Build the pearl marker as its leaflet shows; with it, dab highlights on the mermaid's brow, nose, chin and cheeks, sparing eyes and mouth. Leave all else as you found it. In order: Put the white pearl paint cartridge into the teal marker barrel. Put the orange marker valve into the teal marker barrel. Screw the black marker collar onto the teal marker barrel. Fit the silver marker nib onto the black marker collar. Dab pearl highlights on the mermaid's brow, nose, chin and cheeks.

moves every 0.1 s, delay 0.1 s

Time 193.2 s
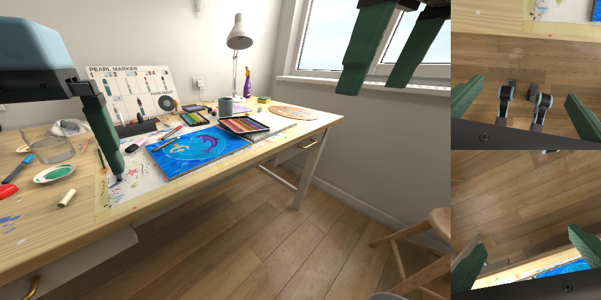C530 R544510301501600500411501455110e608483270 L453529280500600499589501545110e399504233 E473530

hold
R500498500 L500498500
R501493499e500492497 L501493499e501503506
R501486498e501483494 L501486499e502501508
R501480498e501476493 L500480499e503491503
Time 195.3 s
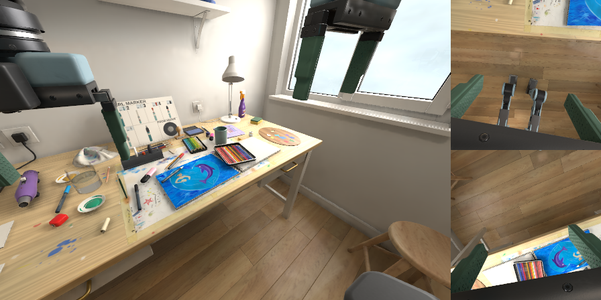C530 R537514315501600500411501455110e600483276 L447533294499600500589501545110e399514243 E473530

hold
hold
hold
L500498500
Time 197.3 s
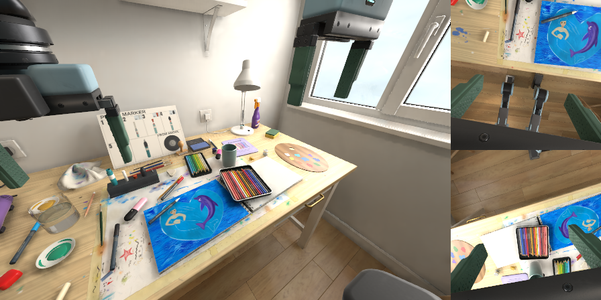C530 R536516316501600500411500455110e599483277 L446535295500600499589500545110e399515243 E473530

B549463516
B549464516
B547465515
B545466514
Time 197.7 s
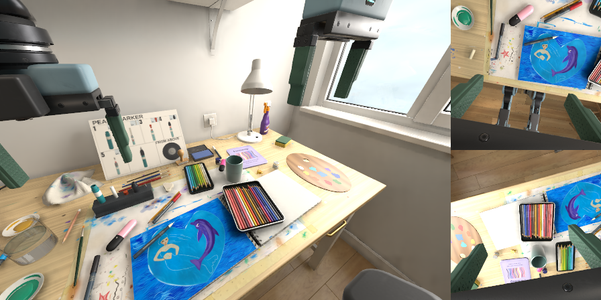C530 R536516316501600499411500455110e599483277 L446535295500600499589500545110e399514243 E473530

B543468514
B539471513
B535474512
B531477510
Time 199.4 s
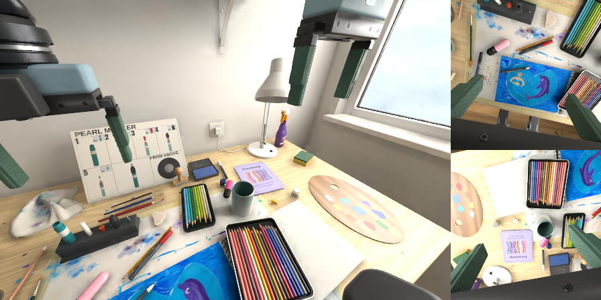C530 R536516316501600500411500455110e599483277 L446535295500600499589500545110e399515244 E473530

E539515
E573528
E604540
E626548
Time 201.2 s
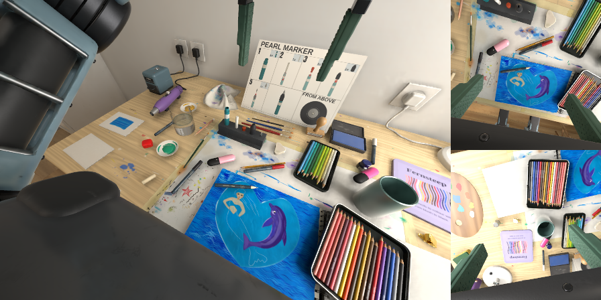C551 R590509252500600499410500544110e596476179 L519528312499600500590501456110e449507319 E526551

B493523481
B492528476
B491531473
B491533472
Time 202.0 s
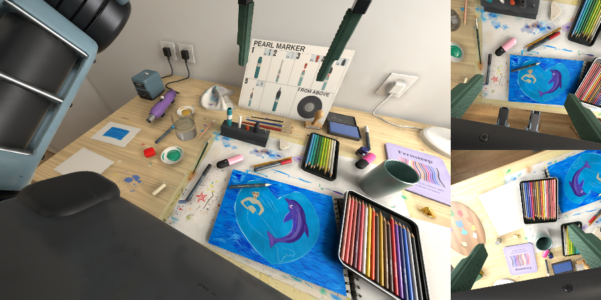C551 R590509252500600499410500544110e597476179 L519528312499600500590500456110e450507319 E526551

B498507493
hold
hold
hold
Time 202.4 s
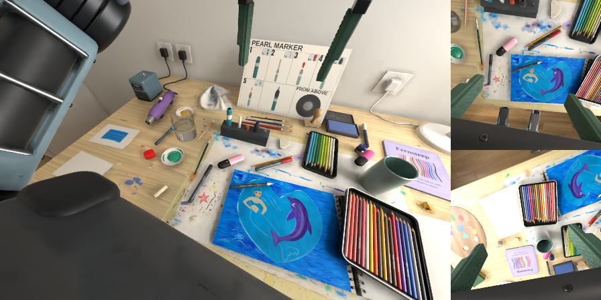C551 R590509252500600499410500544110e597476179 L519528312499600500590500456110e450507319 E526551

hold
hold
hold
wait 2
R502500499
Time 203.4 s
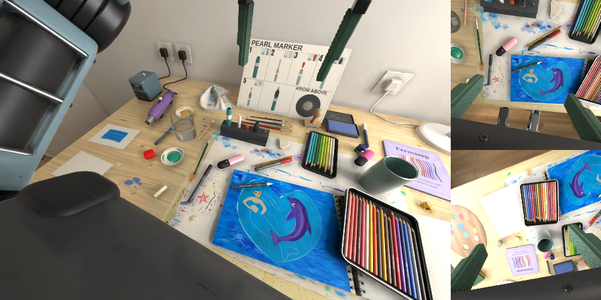C551 R592509251500600501410499543110e598477175 L519528312499600500590500456110e450507319 E526551

R515501488504497500500e504508483
R518503486504497500500e505510480
R519504484505496500500e506512478
R520505483505495500500e506514476
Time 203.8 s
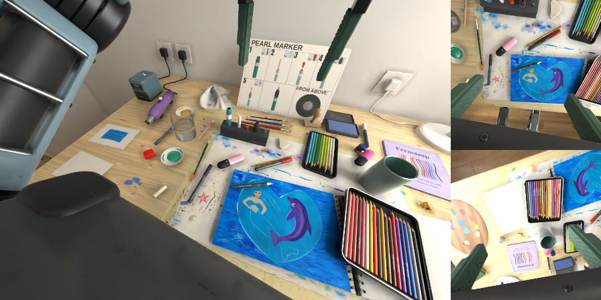C551 R599510245499600507408497539110e600482167 L519528312499600500590500456110e450507319 E526551

R521507482506494500500e507517476
R521509482506493500500e508520475
R520512482506492500500e508523475
R520515483507491499500e509525476
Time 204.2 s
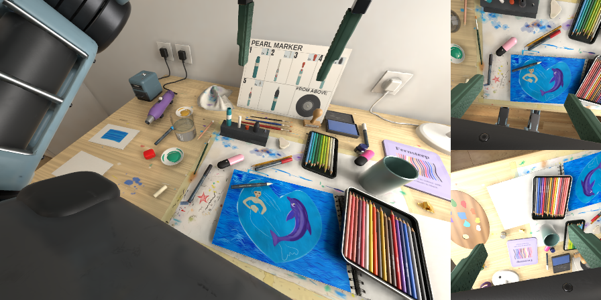C551 R608513237498599517405493530110e603490156 L519528312499600500590500456110e450508319 E526551

R518518485507489499500e510529478
R516521488507487500500e511531481
R513523492507485500500e512533484
R510524497508484499500e513535488
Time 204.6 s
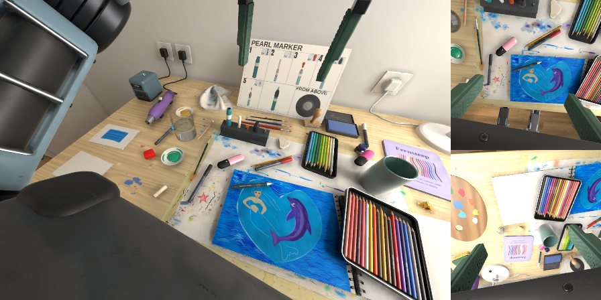C551 R616521231494596527401491511110e608504147 L519528312499600500590500456110e450507319 E526551

R507526501508482498500e513537492
R503526506508480497500e514537497
R499525511509479496500e514536501
R495524516509477495500e515535507
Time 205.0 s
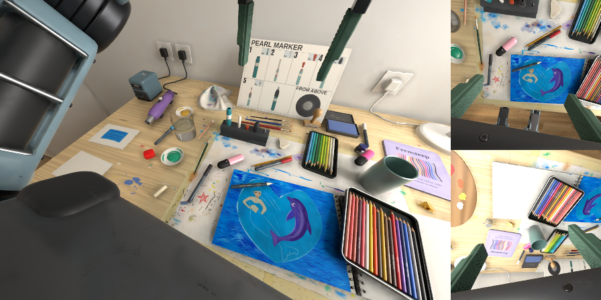C551 R618532233488592537402495482110e614520146 L519528312499600500590500456110e450507319 E526551

R490522521509476494500e515533512
R486520525509475493500e515531516
R481516527509473491500e516528522
R477513529510472490500
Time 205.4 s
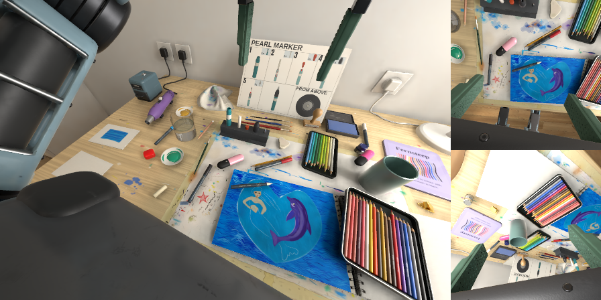C551 R613541242482588544416509447110e621534153 L519528312499600500590500456110e450507319 E526551

R474510531510472489500e513520529
R471507531510472488500e512515532 Le499500500
R469504530510472486500e511509533
R465501529510470484500e510504536
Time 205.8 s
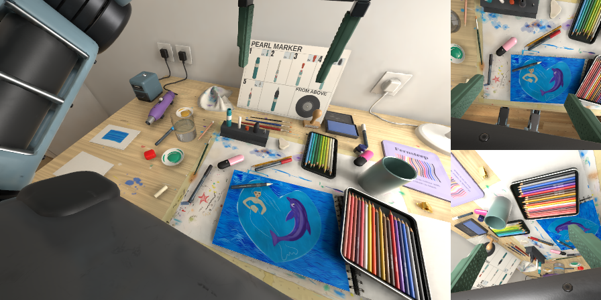C551 R602546255477585548447530421110e626541166 L519529312499600500590500456110e450508319 E526551

R464499527509472484500e508498536
R465499523509474484500e505495534
R465498520509474484500e504494531
R467497518508475484500e502488530
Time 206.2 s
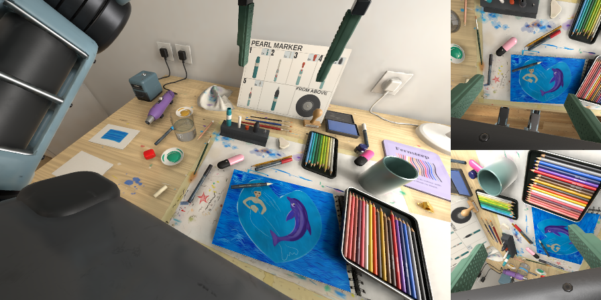C551 R587546266477584550494550413110e629539182 L519528312499600500590501456110e450507319 E526551

R468497515507477484500e501486528
R470498512507479484500e499486527
R473498510506480485500e498486523 Le499500500
R475499508505481485500e497485522
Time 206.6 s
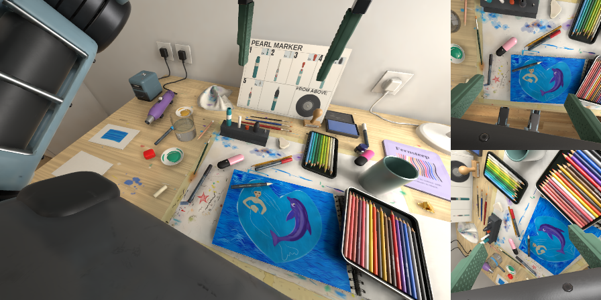C551 R573544272481584551535555424110e629533193 L519528312499600500590500456110e450507319 E526551

R478499506505483486500e496485519
R480500504504485488500e497485513
R483500504504487489500e496484511
R486500503503489490500e496487511
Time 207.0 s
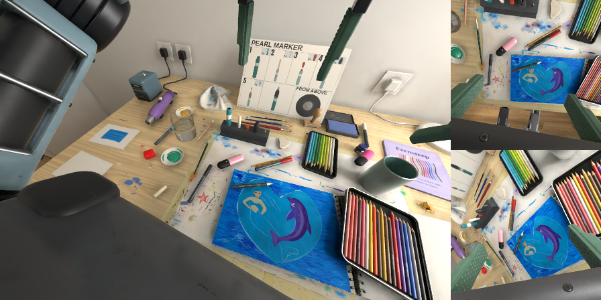C551 R564545274485584552563549440110e627526200 L519528312499600500590500455110e450507319 E526551

R489500502502491491500e496490511
R492500501502493493500e496492508
R494501501501495496500e497494505
R496501500501497498500e498496502
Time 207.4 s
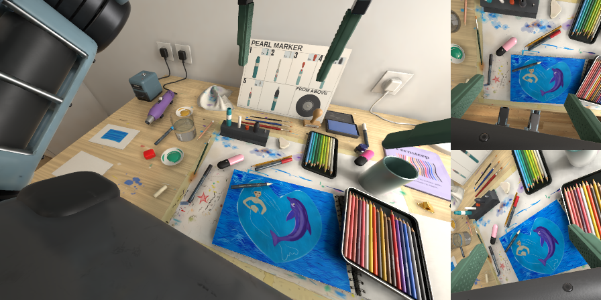C551 R559544275488584553576542450110e626522204 L519528312499600500590500456110e450507319 E526551

hold
hold
R498500503501499499484 L499503503500499500487
R488500515505497496500 L496514516500492500500e489499502
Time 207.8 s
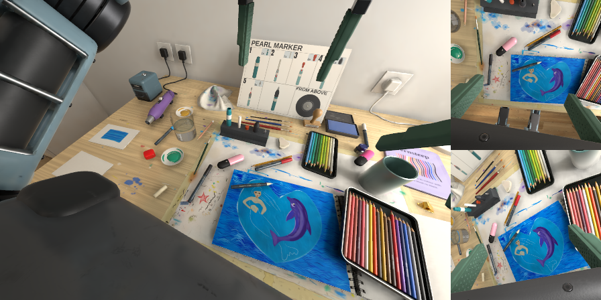C551 R559545275488584554577541452110e625522205 L519528312499600500590500456110e449508319 E526551

R476500529510494493470 L493527531500485500478e479496502
R469501537513492491500 L490533539500481500500e480504505
R468503537513492490483 L490534539500481500487e484512507
R468506537513493491500 L491535538500481500500
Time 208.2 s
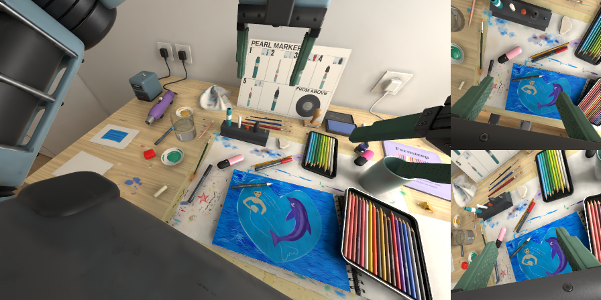C551 R548545288492576565586538466072e620519221 L516540325499600500597501477079e442509321 E526551

R471507534513493492500 L491533537500481500487
R481505521509496495500 L490534538500481500500
R493501507 L491531535501479500500
L495519521501466500500
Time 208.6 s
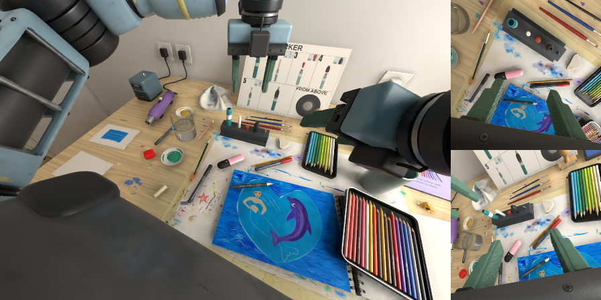C551 R538547299493566574591534478064e614519232 L512555342499600499600501506060e439517324 E526551

R501500500500500500500 L499506507501452500500
R501500500 L500500500500446500500e499493498
L500499499500445500500
L500499500500445500500
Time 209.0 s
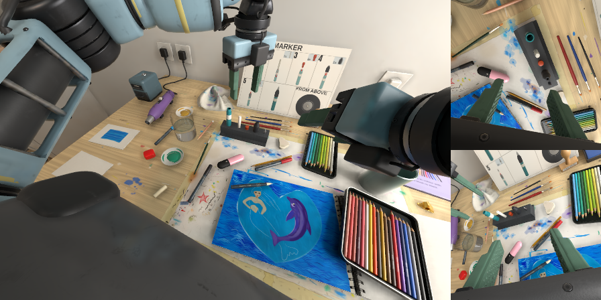C551 R538547299493566574591534478064e614519232 L511558345499600499572501569060e438516324 E526551

L500500500500445500500
L500500500500445500500
L500500500500445500500e500491497
L500500500500445500500
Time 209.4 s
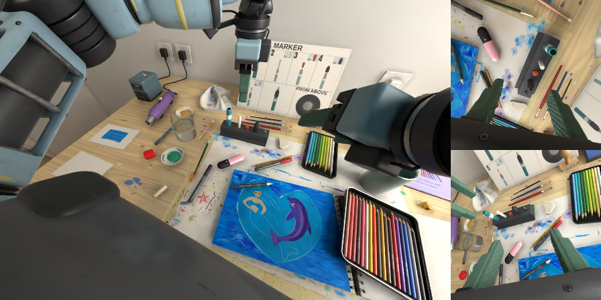C551 R538547299493566574591534478064e614519232 L511558345499600499498501600060e438513323 E526551

L500499500500444500500
L500500499500444501500
L500500500500445501500
L500500500500445500500e500492497
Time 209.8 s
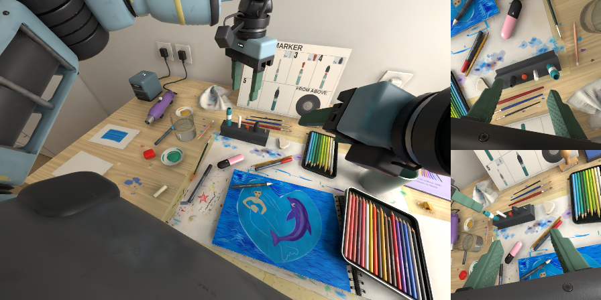C551 R538547299493566574591534478064e614519231 L511557345499600499425500566060e438510322 E526551

L500500500500447500497
L500503502500460500500
L500507504500474500497
L499508505500481500500
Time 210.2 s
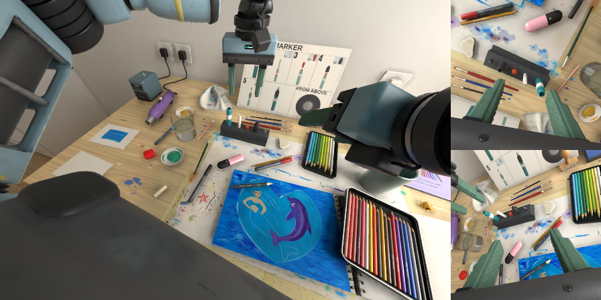C551 R538547299493566574591534478064e614519232 L512559346500600499400500504054e438509321 E526551

L498508505500483500497
L498508505500483500500
L499508505500483500496e501498499
L499507505500482500500
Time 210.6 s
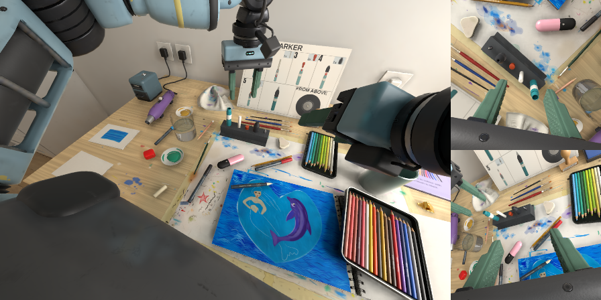C551 R538547299493566574591534478064e614519232 L511562348500600499402500481051e438509322 E526551

L499507505500482500497
L499507505500483500500
L499508506500483500497
L499508505500482500500
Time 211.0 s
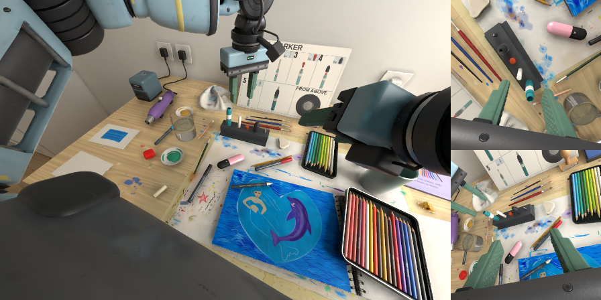C551 R538547299493566574591534478064e614519232 L510565350500600499410499456044e438509321 E526551

L499508505500483500497
L498508505500483500500
L499508505500482500497
L499507505500483500500
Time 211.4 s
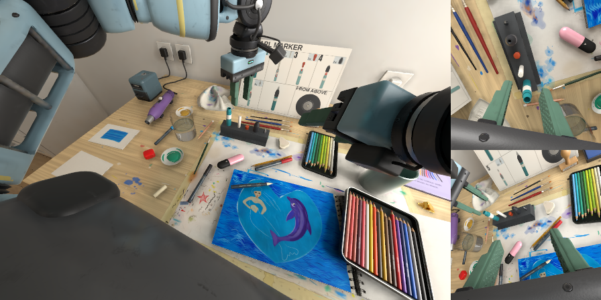C551 R538547299493566574591534478064e614519232 L510569352500600499428500431035e438510322 E526551

L499507505500483500496
L499508505500483500500
L499508505500482500497
L499507505500482500500
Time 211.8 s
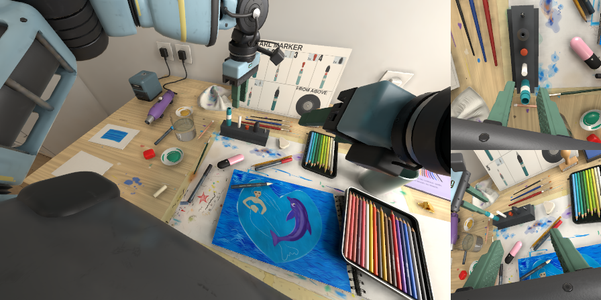C551 R538547299493566574591534478064e614519232 L509572355500600499448500415028e439511322 E526551

L499507505500484500500
L499504503500490500500
hold
hold
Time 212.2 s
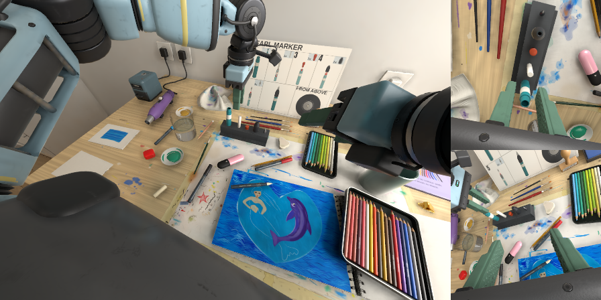C551 R538547299493566574591534478064e614519231 L509574356500600500466500406028e439512322 E526551

L500500500
R498501502501499499486 L501501499
R488505514505496496500 L504506496
R477510526510494493472 L507513492501500500500
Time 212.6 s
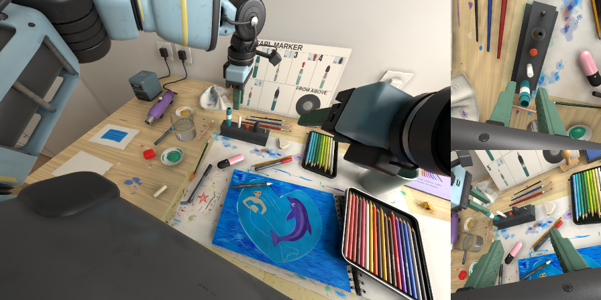C551 R536548302493564576593532481050e612520234 L510575356500600500466500406028e439512323 E526551

R472515532512493491500e479508531 L506522494
R472517532513493491496e478508529 L502527498
R472521532513493491500e478514529 L500521500
R475522529512493492500 L500512501
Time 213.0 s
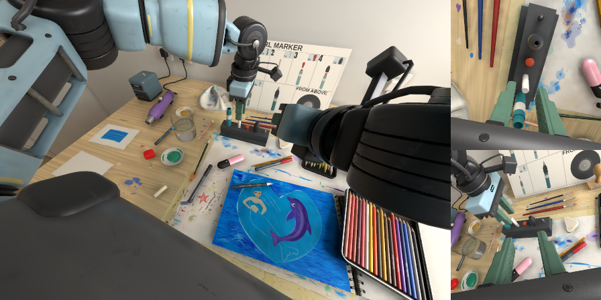C551 R526554314492552585597523495032e605523244 L511584354500600500466500406028e440515324 E526551

R485514517507495495500
R495505505 L500501500
hold
L500500500500500500480
